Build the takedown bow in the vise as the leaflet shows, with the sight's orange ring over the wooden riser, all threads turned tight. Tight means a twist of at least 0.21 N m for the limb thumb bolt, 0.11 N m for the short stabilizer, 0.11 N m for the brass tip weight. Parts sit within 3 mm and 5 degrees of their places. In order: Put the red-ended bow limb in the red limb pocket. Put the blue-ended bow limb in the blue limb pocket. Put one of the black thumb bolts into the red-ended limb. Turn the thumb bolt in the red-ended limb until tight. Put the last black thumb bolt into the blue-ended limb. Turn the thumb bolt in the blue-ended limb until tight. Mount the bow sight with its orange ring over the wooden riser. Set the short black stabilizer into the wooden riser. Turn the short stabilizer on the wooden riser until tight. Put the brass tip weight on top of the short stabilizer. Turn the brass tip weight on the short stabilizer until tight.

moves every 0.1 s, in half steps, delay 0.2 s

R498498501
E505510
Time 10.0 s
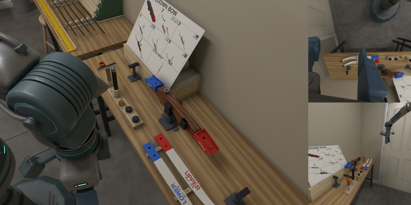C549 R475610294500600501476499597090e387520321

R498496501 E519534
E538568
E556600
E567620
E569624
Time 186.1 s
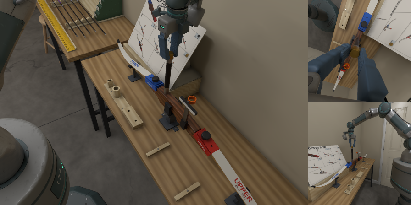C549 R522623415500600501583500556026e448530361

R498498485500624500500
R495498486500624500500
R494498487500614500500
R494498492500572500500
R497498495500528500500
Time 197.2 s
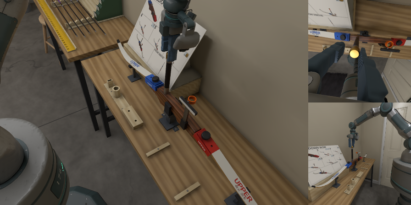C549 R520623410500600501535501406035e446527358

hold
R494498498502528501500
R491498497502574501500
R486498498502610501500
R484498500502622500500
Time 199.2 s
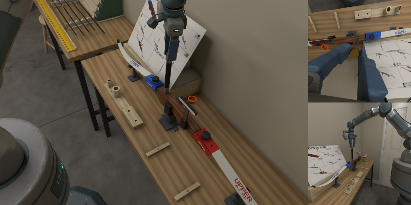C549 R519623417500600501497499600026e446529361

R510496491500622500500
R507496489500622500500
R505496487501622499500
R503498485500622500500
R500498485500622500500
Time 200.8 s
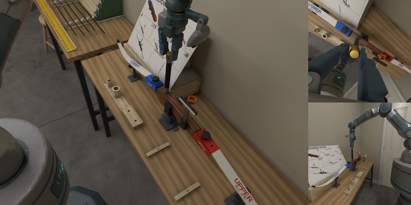C549 R522623411500600501574500433037e447528359

R503496500501454499500
R510496505502412499500
R510498508500392500500
R505498511500388500500
R497496515500386500500
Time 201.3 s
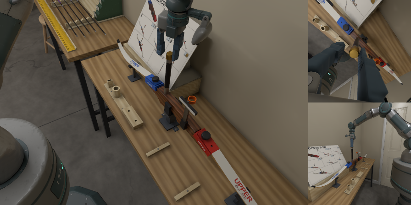C549 R522623412500600501587500451041e448529359

R492496514500386500500
R491498512500386498500
R489498510501388498500
R484496508500388500500
R483496505500386500500
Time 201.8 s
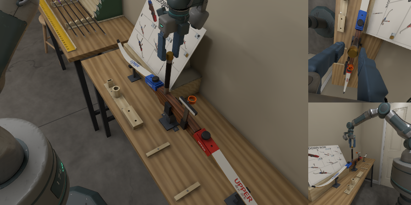C549 R523623416500600501587500549041e449531361

R482498501500386500500
R480498498500388500500
R481496494500388500500
R483496493500386500500
R484496489500386500500
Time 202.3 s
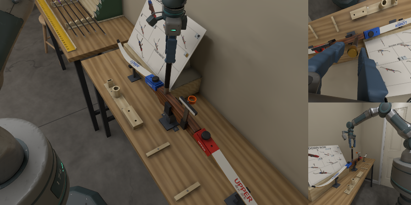C549 R519624418500600501492499600041e446529362

R485498485500386500500
R489498483500388500500
R491496482500394500500
R498496487500432500500
R504496493500474500460
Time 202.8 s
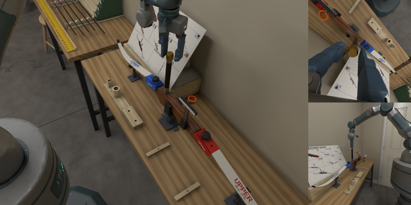C549 R515623415500600501410500545041e444526360

R505498495
hold
hold
R498498498500508498500
R500498502500546500500
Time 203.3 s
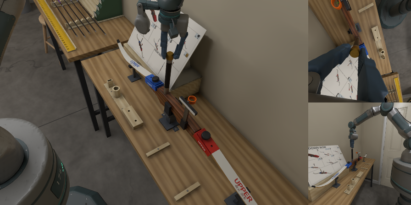C549 R516623414500600501401499515026e444526359

R501498508500588500500
R505498509500610500500
R505498506500614500500
R507496505500614500500
R510496503500612500500
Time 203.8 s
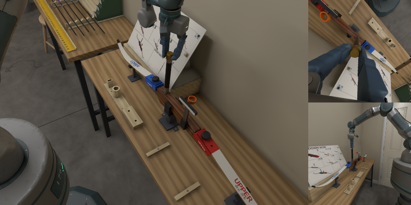C549 R517623416500600501422499563026e445527360

R511496501500614500500
R511496499500614500500
R510496497500614500500
R509496495500614500500
R508496493502614499500
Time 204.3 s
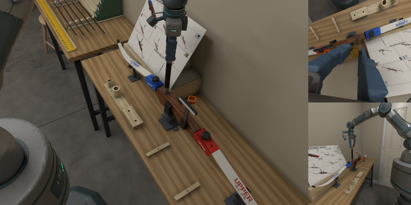C549 R519623417500600501504499600026e447529361

R505496490500614500500
R505498487500616500500
R502498487500616500500
R502498481501616498500
R498498481500616500500
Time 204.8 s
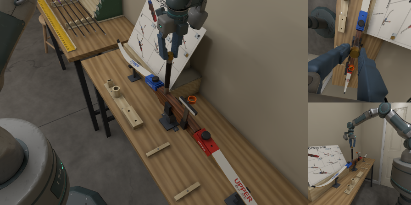C549 R522623415500600501587500549027e448530361

R494498484500616500500
R493498487500610500500
R493498488500572500500
hold
hold
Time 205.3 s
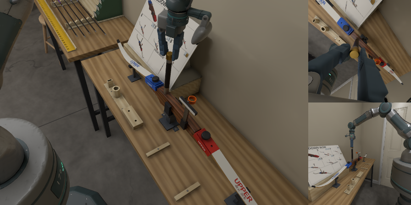C549 R522623412501600501582500443026e447528359

hold
R497500497500502503515
hold
hold
hold
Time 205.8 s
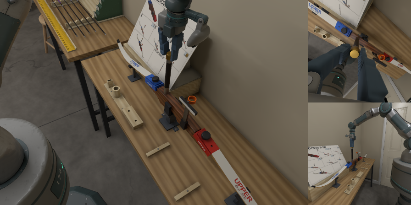C549 R522623411500600501574500433027e447528359

R497496497
R499496496
R502496493
hold
hold
hold
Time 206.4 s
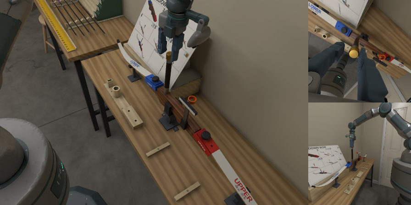C549 R522623411500600501574501433041e447528359

R499478499
R496458496
R482438486
R463430474501500499519
R437430460
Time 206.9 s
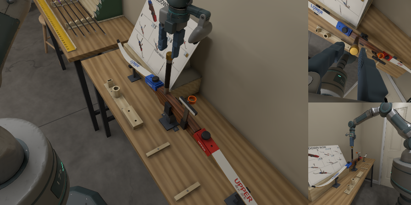C549 R522618411500600501574501433041e447528358

R419438449
R415458448
R425478452499500501500
R447500465
R470514479
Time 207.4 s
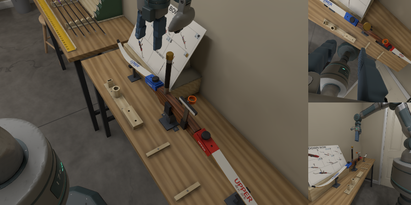C549 R506604401501600502574501433060e430515347

R488514492
hold
hold
hold
hold
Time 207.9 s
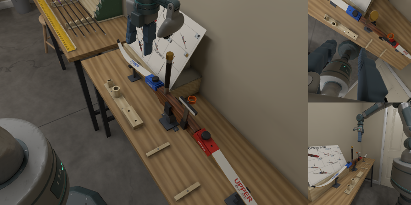C549 R499606397500600501574501433060e425512343

hold
hold
hold
hold
hold
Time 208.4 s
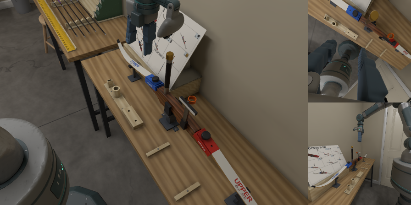C549 R499606396500600501574501433060e425512343

hold
hold
hold
hold
hold
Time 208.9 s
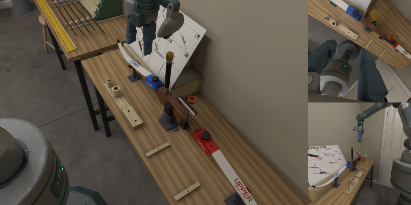C549 R499606396500600501574501433060e425512343

done
